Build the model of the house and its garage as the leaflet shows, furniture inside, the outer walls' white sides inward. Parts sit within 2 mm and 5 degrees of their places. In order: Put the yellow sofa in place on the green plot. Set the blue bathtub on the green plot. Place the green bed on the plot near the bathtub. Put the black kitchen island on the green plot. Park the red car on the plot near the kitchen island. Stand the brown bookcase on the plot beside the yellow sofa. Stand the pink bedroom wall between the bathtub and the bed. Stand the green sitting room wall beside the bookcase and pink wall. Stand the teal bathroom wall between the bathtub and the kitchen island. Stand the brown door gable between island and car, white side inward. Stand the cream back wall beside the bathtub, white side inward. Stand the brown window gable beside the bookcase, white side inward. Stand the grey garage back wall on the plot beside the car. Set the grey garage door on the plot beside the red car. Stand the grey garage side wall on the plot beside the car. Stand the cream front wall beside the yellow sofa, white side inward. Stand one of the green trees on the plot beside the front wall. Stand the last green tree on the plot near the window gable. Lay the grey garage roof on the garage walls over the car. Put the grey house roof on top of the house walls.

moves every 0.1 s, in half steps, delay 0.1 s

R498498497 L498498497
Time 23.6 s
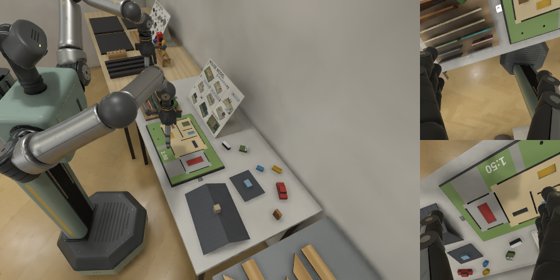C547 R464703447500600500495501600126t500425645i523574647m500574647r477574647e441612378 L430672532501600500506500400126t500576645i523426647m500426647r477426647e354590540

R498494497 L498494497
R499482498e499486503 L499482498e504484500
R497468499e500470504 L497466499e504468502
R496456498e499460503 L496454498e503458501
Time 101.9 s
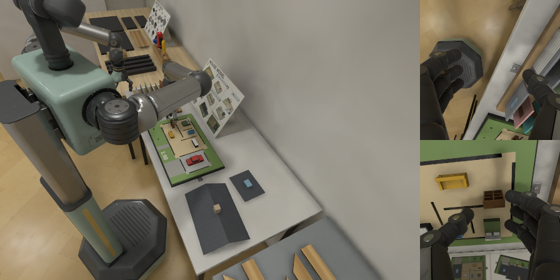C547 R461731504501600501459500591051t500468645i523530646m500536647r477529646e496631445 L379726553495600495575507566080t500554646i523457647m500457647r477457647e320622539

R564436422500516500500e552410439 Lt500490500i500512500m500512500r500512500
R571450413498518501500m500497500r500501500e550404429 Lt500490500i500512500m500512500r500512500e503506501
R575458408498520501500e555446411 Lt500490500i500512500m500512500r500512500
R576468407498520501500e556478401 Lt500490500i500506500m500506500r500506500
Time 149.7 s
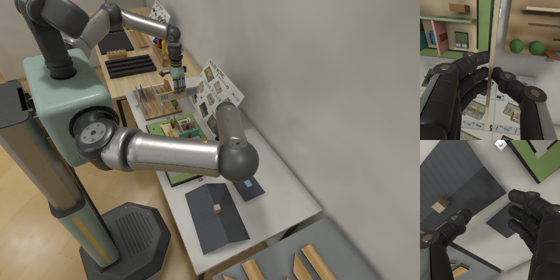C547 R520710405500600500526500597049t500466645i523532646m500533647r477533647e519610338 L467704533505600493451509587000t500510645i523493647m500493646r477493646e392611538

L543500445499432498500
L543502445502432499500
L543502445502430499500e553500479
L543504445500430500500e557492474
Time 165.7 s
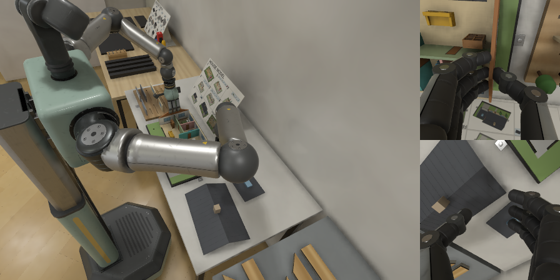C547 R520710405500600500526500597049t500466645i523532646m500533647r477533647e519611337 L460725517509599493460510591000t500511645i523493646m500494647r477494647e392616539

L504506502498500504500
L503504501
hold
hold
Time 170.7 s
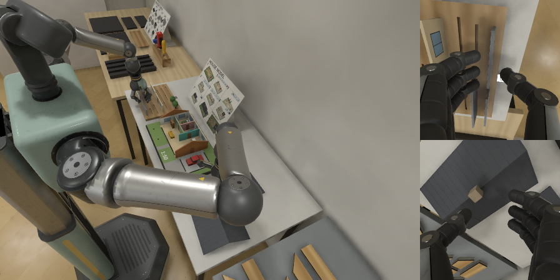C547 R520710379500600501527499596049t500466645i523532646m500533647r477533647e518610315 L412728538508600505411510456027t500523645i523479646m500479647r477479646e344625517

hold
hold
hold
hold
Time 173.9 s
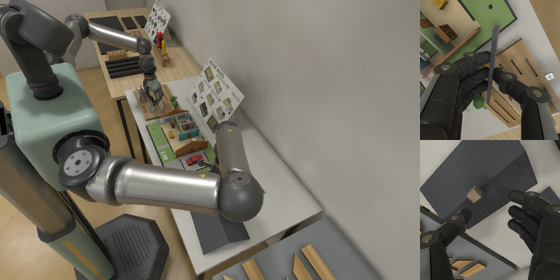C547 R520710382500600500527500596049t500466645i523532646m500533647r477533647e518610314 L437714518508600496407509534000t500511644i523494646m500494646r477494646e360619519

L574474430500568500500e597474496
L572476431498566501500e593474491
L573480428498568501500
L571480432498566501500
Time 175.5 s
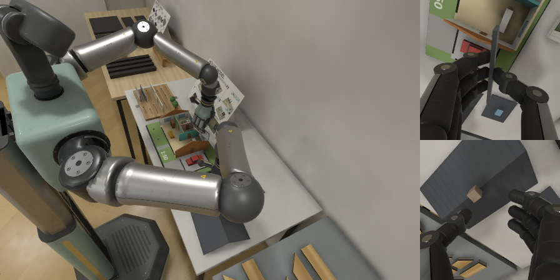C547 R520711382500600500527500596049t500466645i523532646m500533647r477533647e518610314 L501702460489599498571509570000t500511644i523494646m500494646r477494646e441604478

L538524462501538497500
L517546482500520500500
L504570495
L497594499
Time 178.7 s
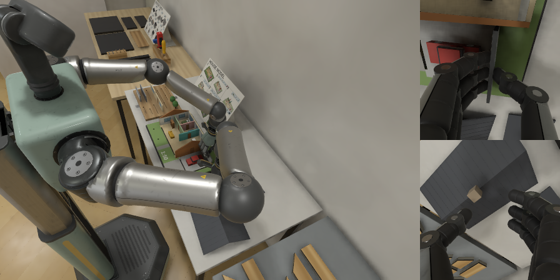C547 R520711382500600500527500596049t500466645i523532646m500533647r477533647e518610314 L510736451488599501589511545000t500511644i523494646m500494646r477494646e452630460

L493504504
L495502503496500498500
hold
hold
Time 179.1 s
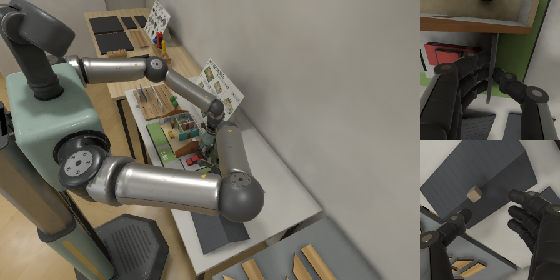C547 R520711382500600500527500596049t500466645i523532646m500533647r477533647e518610314 L510737452490599495589511544000t500511644i523494646m500494646r477494646e451631464

Lr500511495
hold
Lt500483492i500510495r500510495
Lt500492497i500505498m500505498r500505498
Lt500500499i500500501m500499500r500500501
L496496500t500501500i500499500r500499500
Lm500499500r500499500
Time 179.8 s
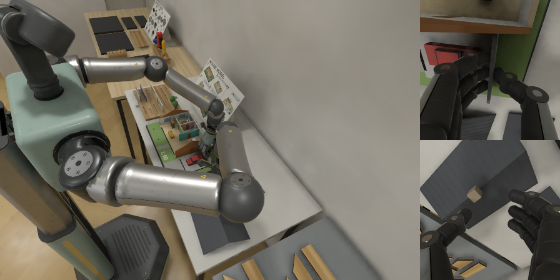C547 R520711382500600500527500596049t500466645i523532646m500533647r477533647e518610314 L510737452490599495589511544001t500512644i523493647m500493647r477493647e451631464

Lt500500499i500499499r500499499
Lt500501500i500498500m500498500r500498500
L496496500t500505500i500494500m500494500r500494500
L496492500t500511500i500489500m500489500r500489500
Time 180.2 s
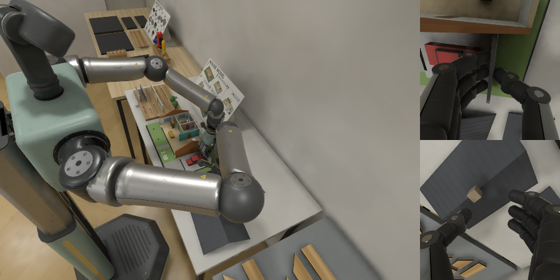C547 R520711382500600500527500596049t500466645i523532646m500533647r477533647e518610314 L510737452490599495589511544004t500513644i523492646m500492647r477491646e451631464

L496478500t500511501i500488500m500488500r500489500
L497460502t500507501
L494444506
L488436510t500500501r500498500
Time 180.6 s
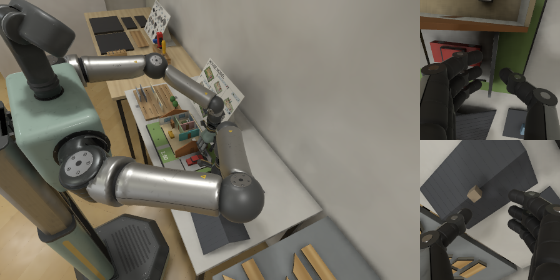C547 R520711382500600500527500596049t500466645i523532646m500533647r477533647e518610314 L510734452490599495589511544023t500522645i523482646m500482647r477482647e450627466

L469438529t500499500
L445450556t500499500
L426466577
L418478587500500500500
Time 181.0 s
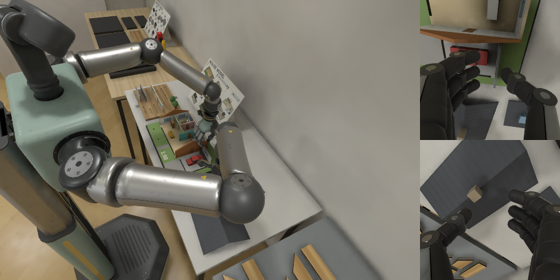C547 R520711381500600500527500596049t500466645i523532646m500533647r477533647e518610314 L503720458490599495589511544027t500523645i523479647m500479647r477479647e444617477

L414484589
L414488589500500500500e429476571
L413494590
L414496589500500500500
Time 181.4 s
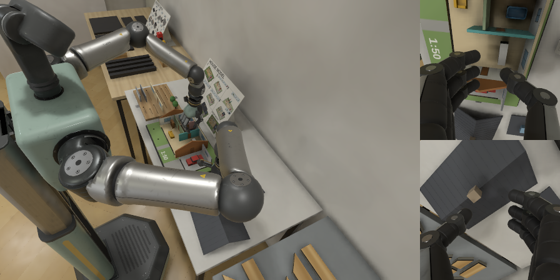C547 R520711382500600500527500596049t500466645i523532646m500533647r477533647e518610314 L485717478491599496589510544027t500523645i523479647m500479647r477479647e427611497

L415498591
L415500591
L415502591
L417502590502500499500e417510538
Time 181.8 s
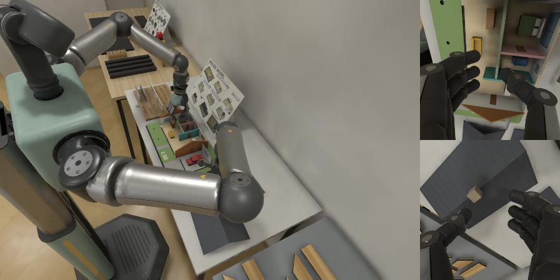C547 R520710382500600500527500596049t500466645i523532646m500533647r477533647e518610314 L466716497491600495589510544027t500523645i523479647m500479647r477479647e408609509

L414504589e417516533
L414504589e423510525
L414506592e431506518
L419508589e431516515
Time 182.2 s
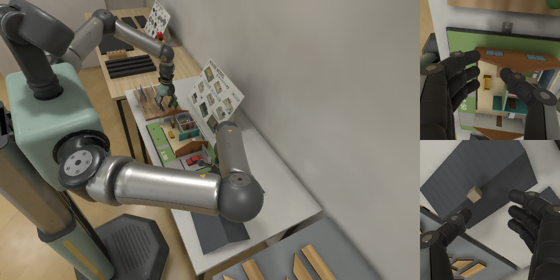C547 R520710382500600500527500596049t500466645i523532646m500533647r477533647e518610314 L448718517492600496589509544027t500523645i523479647m500479647r477479647e388611517

L420510588e430524513
L419510589502500499500e443518507
L417510590e448512504
L418512587e459522502
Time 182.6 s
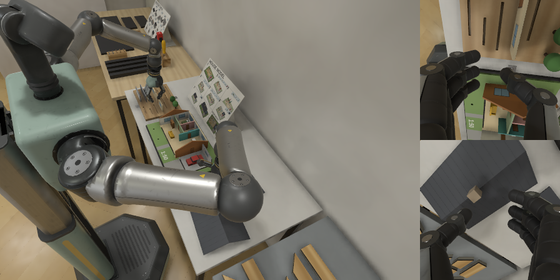C547 R520710382500600500527500596049t500466645i523532646m500533647r477533647e518610314 L430720538493600496589508544027t500523645i523479647m500479647r477479647e373615519

L418516587e466526502
L419516589502500499500
L421520585
L423526581
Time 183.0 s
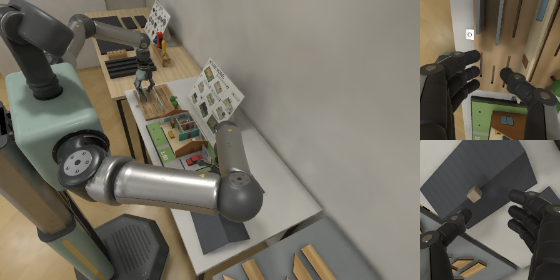C547 R520710382500600500527500596049t500466645i523532646m500533647r477533647e518610314 L411724557493600496589508544027t500523645i523479647m500479647r477479647e364619519

L442526565e514534503
L460526542e513536499
L477520519
L494508506
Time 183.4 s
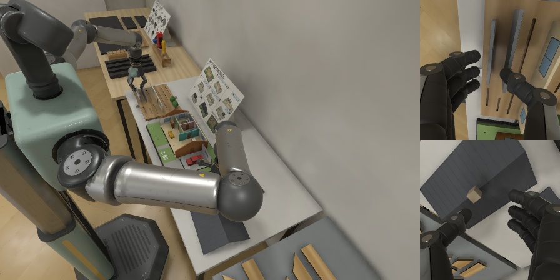C547 R520710382500600500527500596049t500466645i523532646m500533647r477533647e518610314 L398730572493600496589508544027t500523645i523479647m500478647r477479647e365626520

L499502498
hold
hold
hold
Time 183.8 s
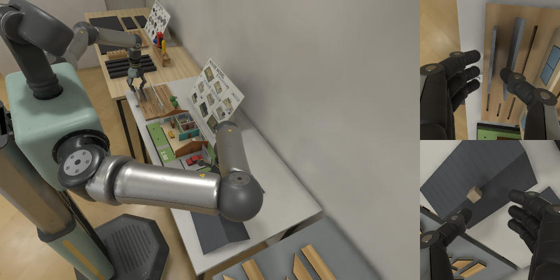C547 R520710382500600500527500596049t500466645i523532646m500533647r477533647e518610314 L397732573493600497589507544027t500523645i523479647m500478647r477479647e365627520

hold
L500496496
L503496493
hold
hold
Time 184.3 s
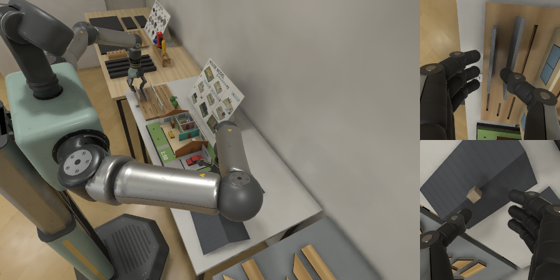C547 R520710382500600500527500596049t500466645i523532646m500533647r477533647e518610314 L397732573493600497589507544027t500523645i523479647m500478647r477479647e365627520

hold
L500504496499502498500t500496500i500503500m500503500r500503500
L499512494t500494500i500505500m500505500r500505500
L498518497m500505500r500505500
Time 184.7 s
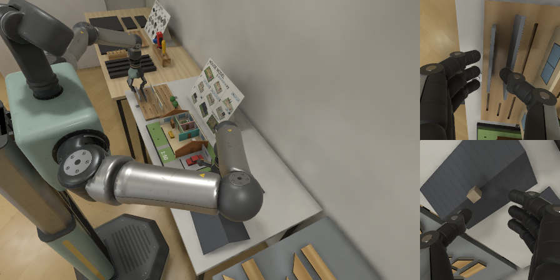C547 R520710382500600500527500596049t500466645i523532646m500533647r477533647e518610314 L397733572494600496590507543024t500521645i523480647m500480647r477480647e365627520

L499520498t500494500i500505500m500505500r500505500
L500516496t500494500i500505500m500505500r500505500
L501510494t500494500i500505500m500505500r500505500
Lt500494500i500505500m500506500r500505500
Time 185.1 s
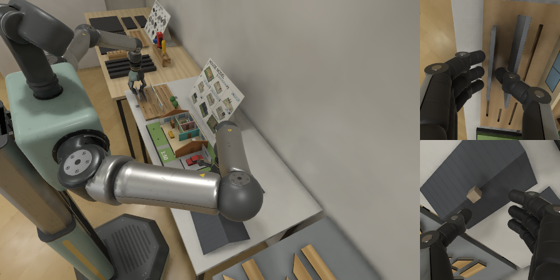C547 R520710382500600500527500596049t500466645i523532646m500533647r477533647e518610314 L397737572494600496590507543012t500515645i523486647m500486647r477486647e366629520

Lt500494500i500505500m500506500r500505500
Lt500494500i500505500m500506500r500505500
L499498498t500497500i500505500m500506500r500505500
Lt500498499i500501500m500502499r500501500
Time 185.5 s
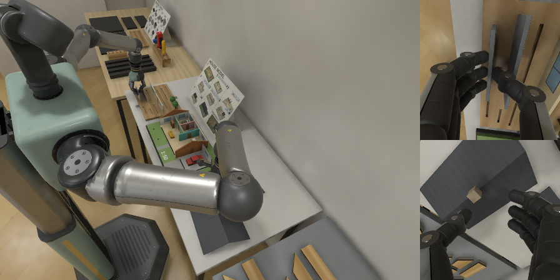C547 R520710382500600500527500596049t500466645i523532646m500533647r477533647e518610314 L397737572494600496590507543002t500510646i523490647m500491647r477491647e367629520

L498494497t500490495i500504498m500505497r500504498
L498476497t500482490i500507496m500508495r500508496
L501456494t500478488i500510495m500511495r500511495
L512440478m500511495
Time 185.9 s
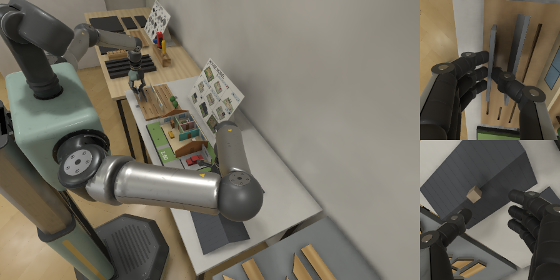C547 R520710382500600500527500596049t500466645i523532646m500533647r477533647e518610314 L397734572494600496590507543000t500509645i523491646m500491647r477492647e366628520

L523434455i500510496
L540440428r500511495
L552450406501500502500
L558460397
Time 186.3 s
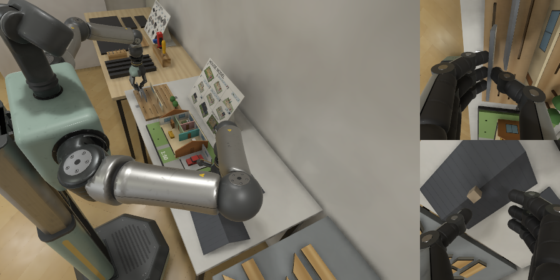C547 R520710382500600500527500596049t500466645i523532646m500533647r477533647e518610314 L404722561494600497590507543000t500509645i523491646m500491647r477492647e358622519

L562466395
L563470394e520484502
L562472392501500502500e537474503
L561474391e549474502
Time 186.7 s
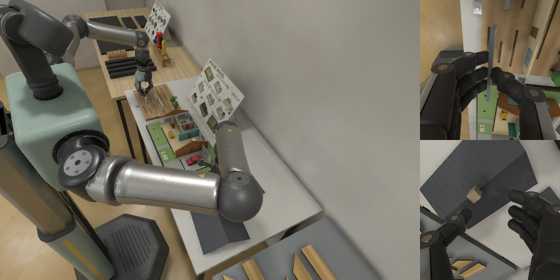C547 R520711382500600500527500596049t500466645i523532646m500533647r477533647e518611314 L418715538493600498590507543000t500509645i523491646m500491647r477492647e357620519

L561478391e558476502
L561480393e566470499
L562480392500498500500e573470496
L562482392e586476491
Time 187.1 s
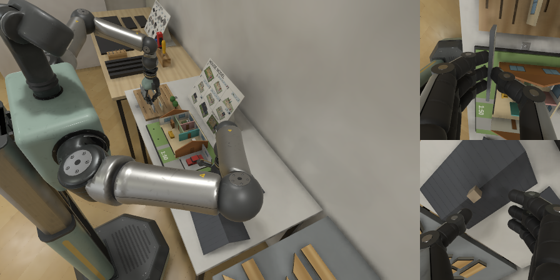C547 R520710382500600500527500596049t500466645i523532646m500533647r477533647e518610314 L432710515492600499590507544000t500509645i523491646m500491647r477492647e368613519

L560484392498500501500e594470484
L560484392e597470477
L561486393500500500500
L562486392e601484465
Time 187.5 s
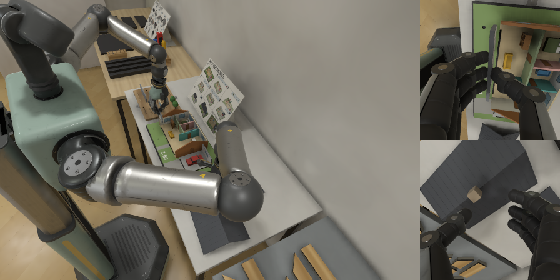C547 R520711382500600500527500596049t500466645i523532646m500533647r477533647e518610314 L446707491491600499590508544000t500509645i523491646m500491647r477492647e387607516

L561488393500500500500e605474453
L561490393e603478445
L560490392500500500500e599490440
L560492392e594500436
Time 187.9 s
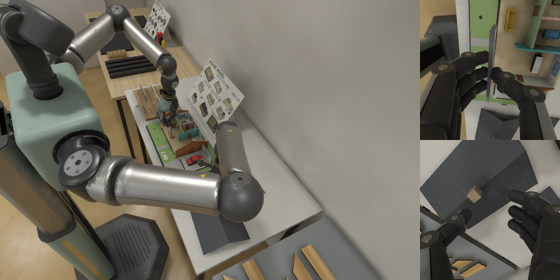C547 R520711382500600500527500596049t500466645i523532646m500533647r477533647e518610314 L461705468491600500589508544000t500509645i523491646m500491647r477492647e410602507

L561494393500500500500e590504429
L558496397
L554498405500500500500
L540504425
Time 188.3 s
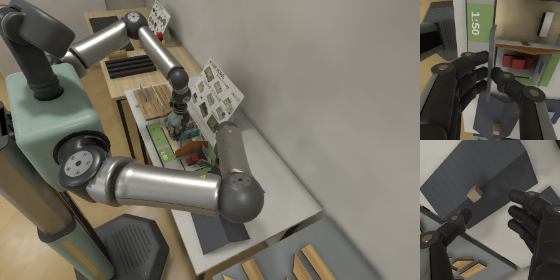C547 R520711382500600500527500596049t500466645i523532646m500533647r477533647e518611314 L475704445490599500589509544000t500509645i523491646m500491647r477492647e430602492

L526514448500500500500
L511540476
L500568496
L497592502
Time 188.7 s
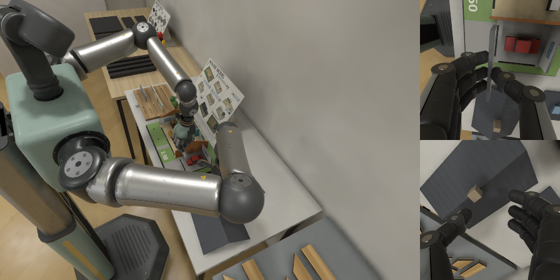C547 R520710381500600500527500596049t500466645i523532646m500533647r477533647e518610314 L480711435489599501589509544000t500509645i523491646m500491647r477492647e440606481

L498600501
L497584499
L497556499
L496530500
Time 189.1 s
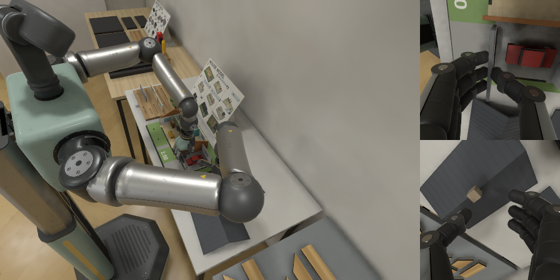C547 R520711382500600500527500596049t500466645i523532646m500533647r477533647e518610314 L480729435489599500589510544000t500509645i523491646m500491647r477492647e443620479

L496512500
hold
hold
hold
hold
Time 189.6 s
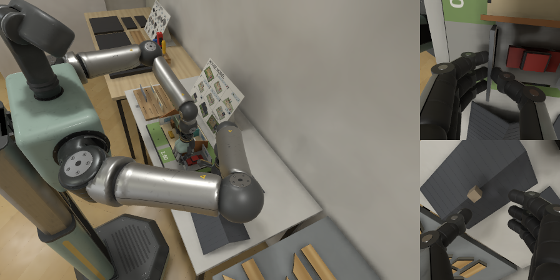C547 R520710382500600500527500596049t500466645i523532646m500533647r477533647e518610314 L480733435490599500589509544000t500509645i523491646m500491647r477492647e443623479

Lt500480490i500511495
L495498503
hold
hold
hold
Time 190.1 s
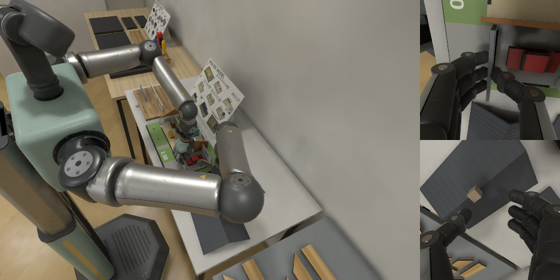C547 R520711382500600500527500596049t500466645i523532646m500533647r477533647e518610314 L480733436490599500589509544000t500508645i523491646m500491647r477492647e443623479

L497498502
L497498507
L498502508498502501500
L497506507
L497510502500500500500
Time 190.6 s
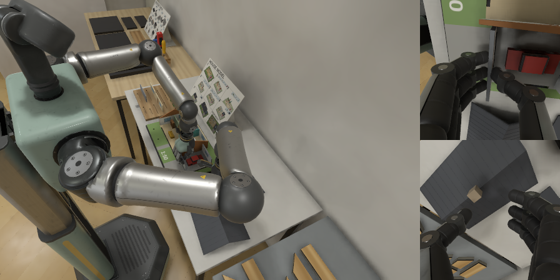C547 R520711382500600500527500596049t500466645i523532646m500533647r477533647e518610314 L480733437489599500590510543000t500508645i523491646m500491647r477492647e443623480

L497510499
L497508499
L498502497
hold
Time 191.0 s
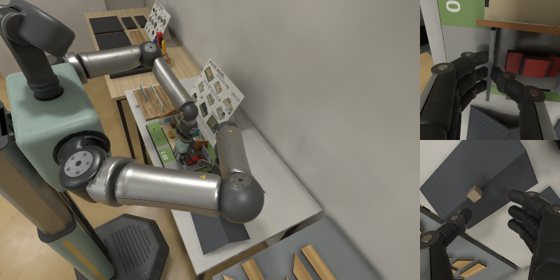C547 R520711382500600500527500596049t500466645i523532646m500533647r477533647e518610314 L480735437489599500590510543000t500508645i523491646m500491647r477492647e443624479

L499500498497500499500
L497502502496500498500
L496504505493500497500
L494506506492500495500
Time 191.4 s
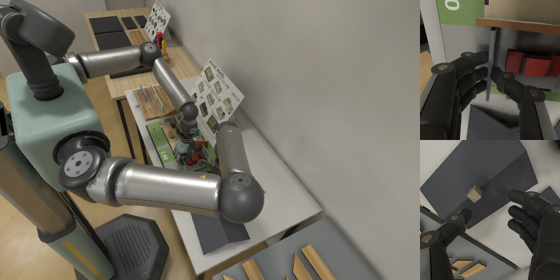C547 R520711382500600500527500596049t500466645i523532646m500533647r477533647e518610314 L480736436489599499590510543000t500508645i523491646m500491647r477492647e443625480

hold
hold
L497500502
hold
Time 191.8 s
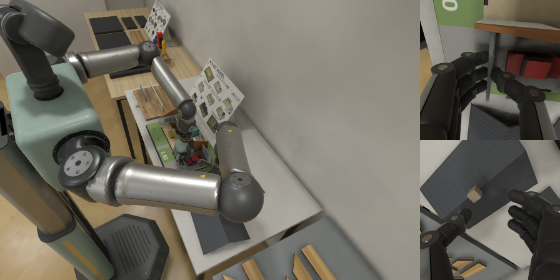C547 R520710382500600500527500596049t500466645i523532646m500533647r477533647e518610314 L480737437492600495590509543000t500508645i523491646m500491647r477492647e441626483

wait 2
Lt500487494i500507497m500507497r500508497
L497498499t500497498i500502499m500502499r500502499
Lt500501500i500499500m500499500r500499500
hold
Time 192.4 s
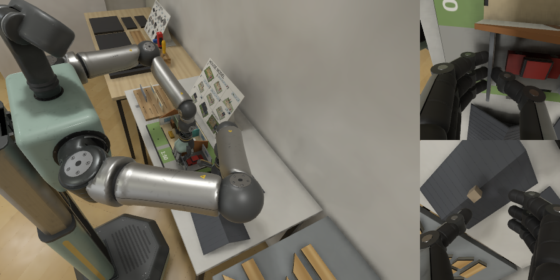C547 R520711382500600500527500596049t500466645i523532646m500533647r477533647e518610314 L480737437492600495590509543000t500509645i523491646m500491647r477492647e441625483

Lt500501500i500499500m500499500r500499500
Li500499500m500499500r500499500
L498496501t500503500i500496500m500496500r500496500
L498490501t500509500i500493500m500493500r500493500
L497472502t500512500i500490500m500490500r500490500
L495454503
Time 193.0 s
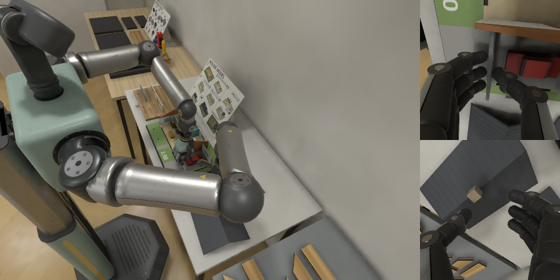C547 R520711382500600500527500596049t500466645i523532646m500533647r477533647e518610314 L480736437492600496590509543009t500513645i523486647m500487647r477487647e441625483

L487446517
L477446538
L461458569
L448470594
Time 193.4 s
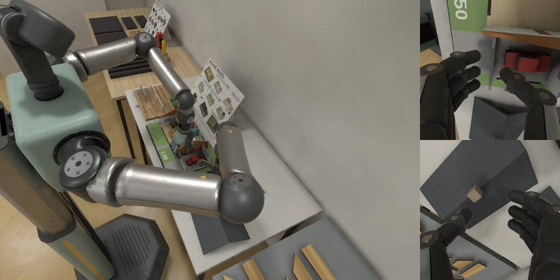C547 R520711382500600500527500596049t500466645i523532646m500533647r477533647e518610314 L478727440492600496590509543025t500522645i523479647m500479647r477480647e436618488

L440478608
L439488607e421480562
L438492608e416484558
L440494608e414490551
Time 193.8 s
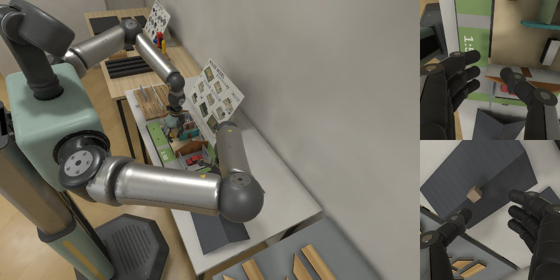C547 R520710382500600500527500596049t500466645i523532646m500533647r477533647e518610314 L467721460492600495590509543027t500523645i523479647m500479647r477479647e419613503

L440500608e416492543
L440502608502498499500e418494535
L440502608e416498532
L441502605e418520528
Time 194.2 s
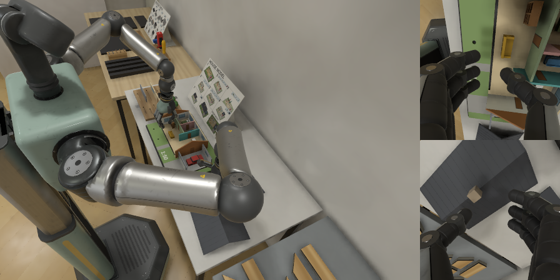C547 R520711382500600500527500596049t500466645i523532646m500533647r477533647e518610314 L452720487492600495590509543027t500523645i523479647m500479647r477479647e399610514

L440504608e418524523
L440506608e431514515
L444508606
L444508606502500499500e448520507
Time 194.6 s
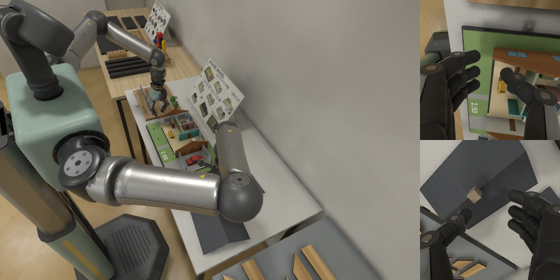C547 R520710382500600500527500596049t500466645i523532646m500533647r477533647e518611314 L439721511493600495590509544027t500523645i523479647m500479647r477479647e380614518

L441510605e449524506
L441510605e466512502
L442510607e479510501
L442510607e487520501
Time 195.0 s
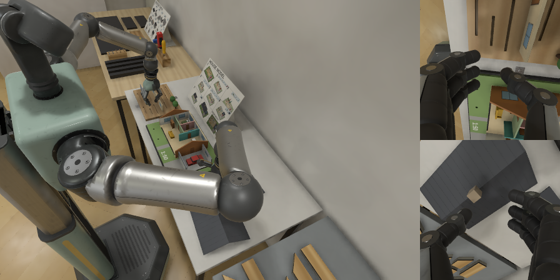C547 R520710382500600500527500596049t500466645i523532646m500533647r477533647e518610314 L426724535493600495590508544027t500523645i523479647m500479647r477479647e369617520

L444512603e495524503
L443514604
L448514601
L451516592
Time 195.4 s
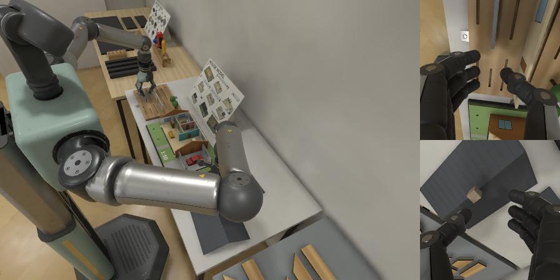C547 R520710382500600500527500596049t500466645i523532646m500533647r477533647e518611314 L413727559494600495590508544027t500523645i523479647m500479647r477479647e368622520

L462516571503500498500
L473514548e529532498
L485508521e521528499
L493506504e513516499
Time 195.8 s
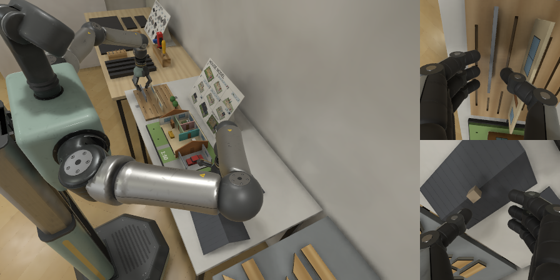C547 R520710382500600500527500596049t500466645i523532646m500533647r477533647e518610314 L405731575495600496590507544027t500523645i523479647m500479647r477479647e374627520

Le507508500
hold
hold
hold
